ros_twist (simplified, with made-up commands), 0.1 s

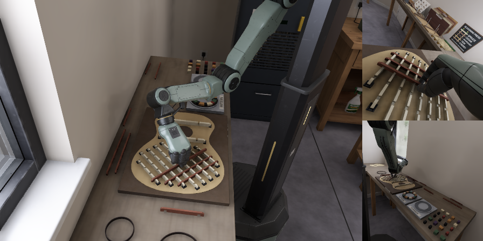R 68 591 49, -6 1 -100, -96 29 6, 0, tips 20 46 148, 22 67 150, 8 54 75, -14 51 68. Base. Camera -423 1206 865, 50 -61 -61, -75 -66 5

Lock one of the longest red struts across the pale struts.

twist: {linear: {x: -0.006, y: -0.004, z: -0.014}, angular: {x: 0.00, y: 0.00, z: 0.00}}
gripper: {position: 0.000}
thumb: {thumb_x: 0.000, thumb_y: 0.000, thumb_z: 0.000}
index: {index_x: 0.000, index_y: 0.000, index_z: 0.000}
middle: {middle_x: 0.000, middle_y: 0.000, middle_z: 0.000}
ring: {ring_x: 0.000, ring_y: 0.000, ring_z: 0.000}
cmd_vel: {linear: {x: 0.000, y: 0.000}, angular: {z: 0.00}}
